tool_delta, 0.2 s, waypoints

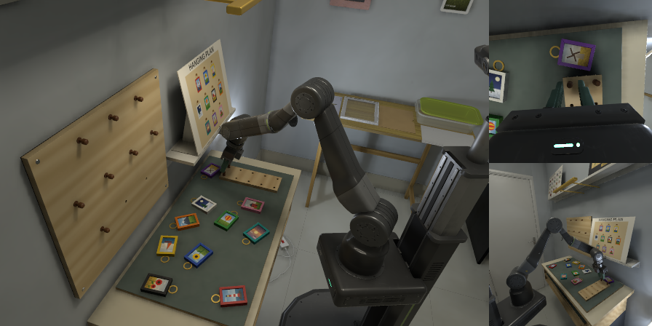R -32 884 1177, -28 96 9, 30 0 95, 29. Base. Camera 953, 3 59 81, 100 -6 0

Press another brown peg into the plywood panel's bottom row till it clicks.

R500500500500500500500 B500500500
